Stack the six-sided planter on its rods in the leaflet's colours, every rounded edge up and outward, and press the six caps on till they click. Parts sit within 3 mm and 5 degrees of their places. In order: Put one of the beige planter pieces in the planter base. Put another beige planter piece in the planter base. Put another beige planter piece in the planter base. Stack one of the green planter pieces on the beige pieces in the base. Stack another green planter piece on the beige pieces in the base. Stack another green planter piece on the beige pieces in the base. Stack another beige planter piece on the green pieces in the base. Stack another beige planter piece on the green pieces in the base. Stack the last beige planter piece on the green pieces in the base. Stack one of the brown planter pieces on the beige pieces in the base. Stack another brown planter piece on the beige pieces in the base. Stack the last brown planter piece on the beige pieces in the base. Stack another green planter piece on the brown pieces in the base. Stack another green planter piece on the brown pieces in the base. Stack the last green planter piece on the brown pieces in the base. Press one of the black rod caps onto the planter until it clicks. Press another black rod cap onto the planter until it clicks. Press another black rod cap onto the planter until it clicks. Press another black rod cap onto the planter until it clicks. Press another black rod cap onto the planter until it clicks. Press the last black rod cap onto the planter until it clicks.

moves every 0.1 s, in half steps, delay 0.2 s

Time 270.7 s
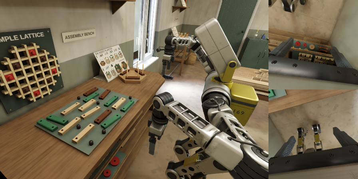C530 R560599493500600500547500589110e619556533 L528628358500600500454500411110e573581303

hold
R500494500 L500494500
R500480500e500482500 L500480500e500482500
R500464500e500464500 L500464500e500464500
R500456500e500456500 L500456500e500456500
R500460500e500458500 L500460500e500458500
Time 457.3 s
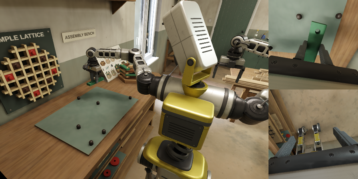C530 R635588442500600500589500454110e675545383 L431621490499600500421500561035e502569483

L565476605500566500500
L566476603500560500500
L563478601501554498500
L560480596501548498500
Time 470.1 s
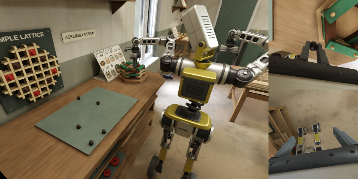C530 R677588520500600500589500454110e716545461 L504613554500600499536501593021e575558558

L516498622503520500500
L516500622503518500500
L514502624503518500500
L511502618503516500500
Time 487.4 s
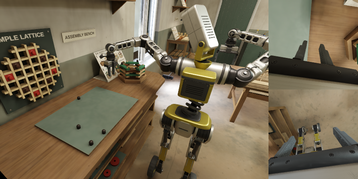C530 R677588520500600500589500454110e716545461 L456622516500600500555500584036e521557549

L472528384500496500500
L473528382500496500500
L473528382499496502500
L473528382499496502500
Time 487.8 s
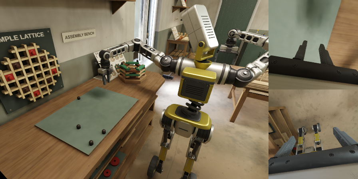C530 R676588520500600500589500454110e716545461 L450628490500600500552500585036e505563539

L472528384
L472528384500496500500
L473528382
L475528383499496502500
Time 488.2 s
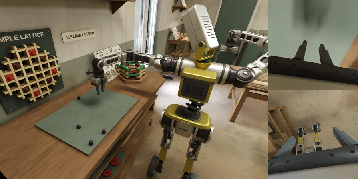C530 R677588520500600500589500454110e716545461 L444634464500600500550500586036e491579522

L475526386500496503500
L475524393500496503500
L480518415
L486512443
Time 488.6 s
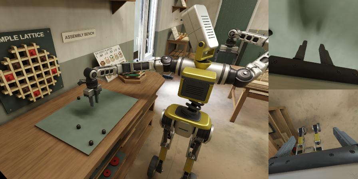C530 R677588520500600500589500454110e716545461 L438640438501600500548500588036e485595496

L491506473499498502500
L495500491
hold
hold
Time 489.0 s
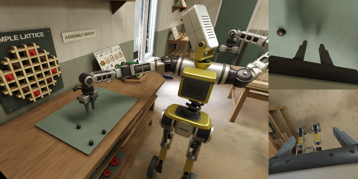C530 R677588520500600500589500454110e716545461 L436642428500600500547500588036e485596480

B498500500
B490500500
L500502500 B476500500
B461500500
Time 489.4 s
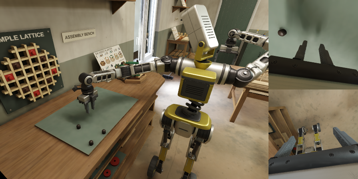C530 R676588520500600500589500454110e716545461 L435642427500600499547500588036e485596480

B452500500
B452500500
B460500499
B474500499
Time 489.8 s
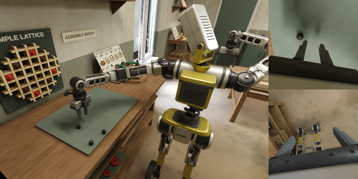C530 R668588504500600500589500454110e709545448 L427643412500600500547500588036e478596467

hold
hold
hold
hold
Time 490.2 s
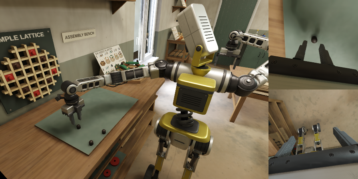C530 R664588495500600500589500453110e704545436 L423643403500600500547500588036e472596455

hold
L500500500
hold
hold
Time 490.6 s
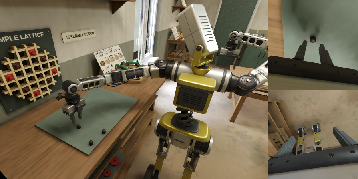C530 R664588496500600500588500453110e704545437 L423642404500600500547500588036e473596456

L500520497
L500540497
L500548497
L500542500
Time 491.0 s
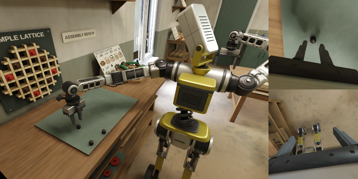C530 R664588496500600500589500453110e704545437 L423645404500600500547500588036e473597456

L500534500
L500524500
L500512500
hold
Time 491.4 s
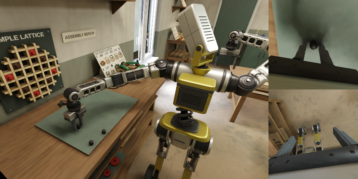C530 R664588496500600500589500453110e704545437 L423654404500600500547500588036e474600455

hold
L500500500500500500477
hold
hold
hold
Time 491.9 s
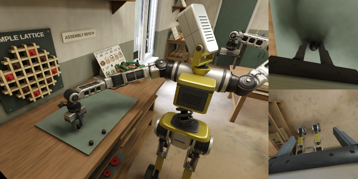C530 R664588496500600500589500453110e704545437 L423655404500600500547500588031e474600455

hold
L500500500500500500491
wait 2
L500468500
L503438505
L518424535500502500500
L536428567500504500500
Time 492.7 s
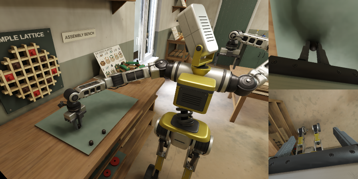C530 R664588496500600500589500453110e704545437 L423652404500600500547500588021e474600456

L548448594498510499500
L558468607500516497500
L560476611500520497500
L563478611500524497500
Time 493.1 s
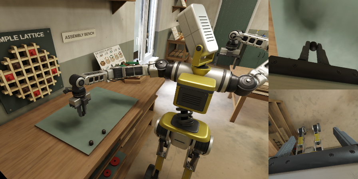C530 R664588496500600500588500453110e704545437 L430638417499600499550502587021e472594475

L563478611501526496500
L562478612500526497500
L562478612501528498500
L562478612501530498500
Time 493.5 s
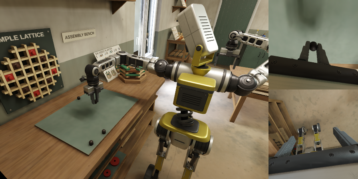C530 R664588496500600500589500453110e704545437 L443633441499600499564501577021e481575503

L560478611500532497500
L560480611498532499500
L562480612500532500500
L562478612501532498500
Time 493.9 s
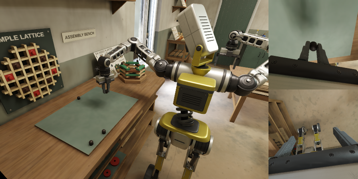C530 R664588496500600500589500453110e704545437 L456628465500600500579500561021e501556520

L560478611500534497500
L560480611501534498500
L560478611501534498500
L559478610500532500500
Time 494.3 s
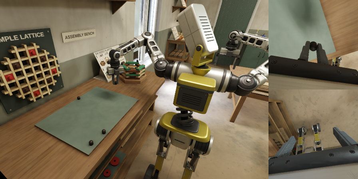C530 R664588496500600500589500453110e704545437 L470623490500600499592500539021e527549530

L559478610500532500500
L560480611501532498500
L560480611501532498500
L560478611501532498500
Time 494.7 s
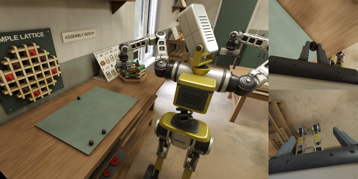C530 R664588496500600500589500453110e704545437 L483619514499600499599501515021e552548532

L560480611501532498500
L560484611503530500500
L559486610503528500500
L560490611501528498500
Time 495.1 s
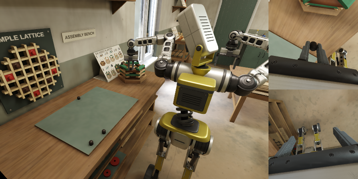C530 R664588496500600500589500453110e704545437 L496614539500600499600500490021e567549529

L560496611501526498500
L559498613501524498500
L557498609503522500500
L553500601503518500500
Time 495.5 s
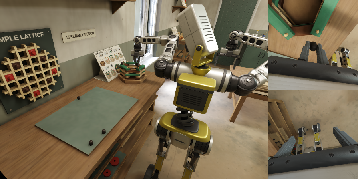C530 R664588496500600500589500453110e704545437 L510612563500600499595500469021e573553528

L541500581503514500500
L528500555501508498500
L513500528501504498500
L503500510
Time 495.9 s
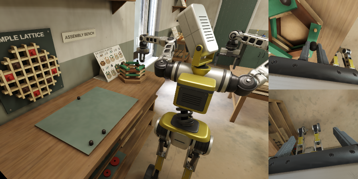C530 R664588496500600500589500453110e704545437 L522612585500600499590500456021e570557531

hold
hold
hold
hold
hold
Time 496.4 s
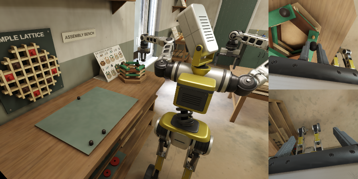C530 R664588496500600500588500453110e704545437 L523612588501600500589500454021e568558532

L499500502
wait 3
L502516507
L506530512
L504530511
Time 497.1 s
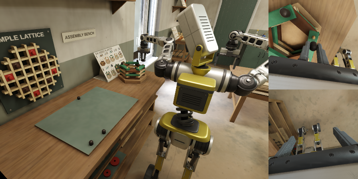C530 R664588496500600500589500453110e704545437 L523612589501600500589500454021e568558532

L501522506
L502516501
L500514500
L500512500
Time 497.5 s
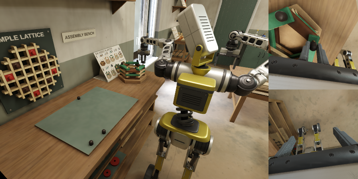C530 R664588496500600500589500453110e704545437 L524618591500600500589500454021e568561534

L500512500
hold
hold
L500500500
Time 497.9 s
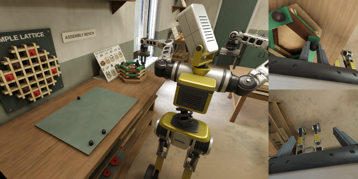C530 R664588496500600500589500453110e704545437 L524620591501600500589500454021e568562534

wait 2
L500506500
L500512500
L500514500
L500518500
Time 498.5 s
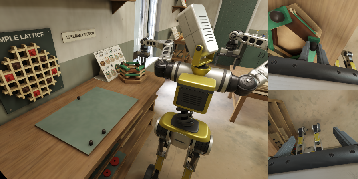C530 R664588496500600500589500453110e704545437 L524622591500600500589500454021e568563534

hold
hold
L500506500
L500496500
L500494500
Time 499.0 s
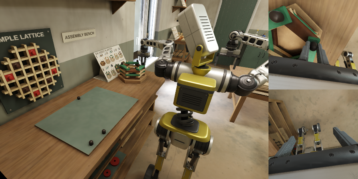C530 R664588496500600500589500453110e704545437 L524622591500600501589500454021e569563534

hold
hold
L500498500500500500515
L500500500
hold
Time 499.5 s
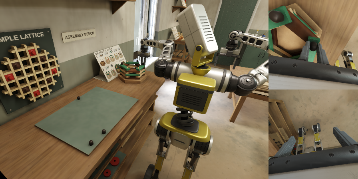C530 R664588496500600500589500453110e704545437 L524622591500600500589500454021e569563534

hold
hold
hold
hold
hold
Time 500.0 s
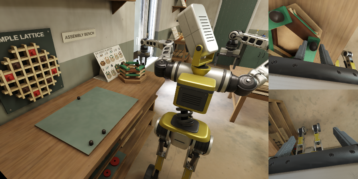C530 R664588496500600500589500453110e704545437 L524622591500600500589500454036e569563534

L498472499
L496446492
L486446456500492500500
L476462417500484500500
L471480395500476500500
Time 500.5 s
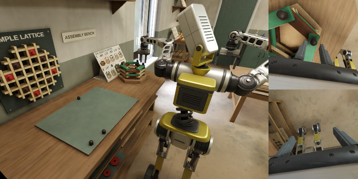C530 R664588496500600500588500453110e704545437 L523614589500600500589500455036e568560533

L467494387500470500500
L462504386497464500500
L460510387497460500500
L456514388499458502500
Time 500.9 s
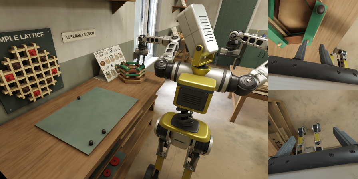C530 R664588496500600500588500453110e704545437 L516611566501600501596500474036e577554527

L451518390499458502500
L447522392498456499500
L442526396498452499500
L441528397497452500500
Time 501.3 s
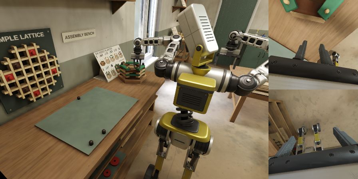C530 R664588496500600500589500453110e704545437 L507614541500600501600500505036e578552526

L441528397499452502500
L444528397499450502500
L442528399497450500500
L442528399497450500500
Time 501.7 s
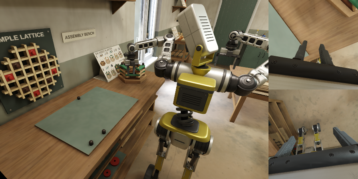C530 R664588496500600500589500453110e704545437 L494620519501600501591499541036e566552531

L445528398499450502500
L452528393499450502500
L460528389500452500500
L471530388500454500500
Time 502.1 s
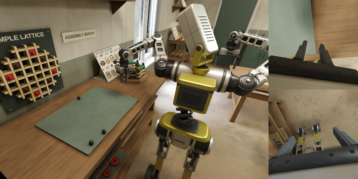C530 R664588496500600500589500453110e704545437 L482626496501600500569500573036e544553534

L480530387499454502500
L491528386499456502500
L498526384499458502500
L500526383499460502500
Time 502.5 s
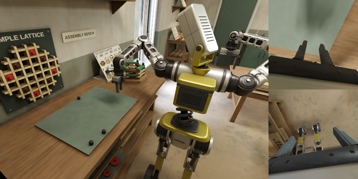C530 R664588496500600500589500453110e704545437 L476633471501600500539499592036e517556529

L501528386498464499500
L501528389498468499500
L502524397499472502500
L503518418499478502500
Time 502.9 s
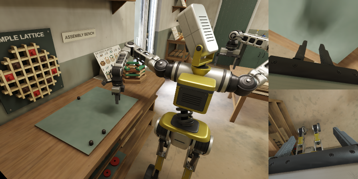C530 R664588496500600500589500453110e704545437 L476639445501600500510500599036e493565516

L502514446500486500500
L501508473
hold
hold
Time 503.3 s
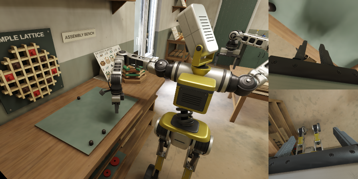C530 R664588496500600500588500453110e704545437 L477642430501600500496500600036e480578502

hold
B497500500
B488500500
B475500500
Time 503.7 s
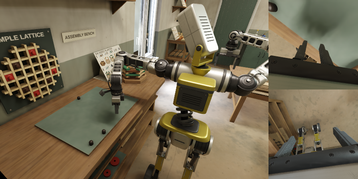C530 R664588496500600500588500453110e704545437 L477642429500600500496500600036e480578501

L498500496 B462500500
B452500499
B444500499
B440500500
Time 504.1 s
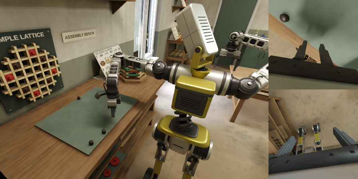C530 R658588485500600500588500453110e699545428 L471642418500600500496500600036e475578492

B438500500
B440500499
B445500499
B452500500
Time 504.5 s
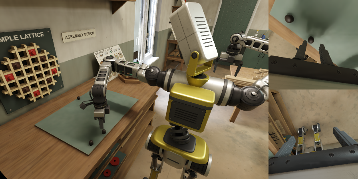C530 R646588461500600500588500453110e687545405 L459642395500600500496500600036e463578469

B461500500
B473500500
B486500500
hold
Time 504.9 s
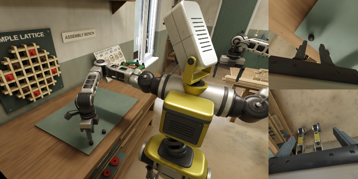C530 R636588443500600500588500453110e677545386 L449642377500600500496500600036e453578450

hold
hold
hold
hold
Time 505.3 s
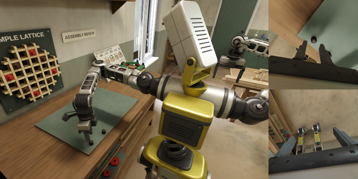C530 R636588442500600500588500453110e675545382 L448642376500600500496500600036e451578447

hold
L503520502
L503542505500498500500
L503548505
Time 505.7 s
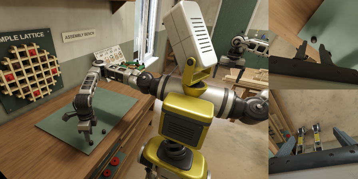C530 R636588442500600500588500453110e675545383 L448643375500600500496500600036e451578447

L502544501
L500534500
L500524500
hold
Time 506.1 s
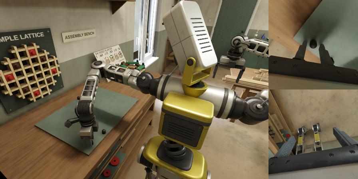C530 R636588441500600500588500453110e675545382 L449653376500600500496500600036e451579446

hold
L500500500
hold
L500500500500500500476
hold
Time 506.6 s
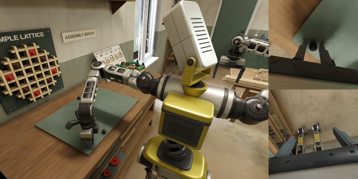C530 R636588441500600500588500453110e675545382 L449655376500600500496500600036e451580446

hold
hold
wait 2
L500470500
L499438507
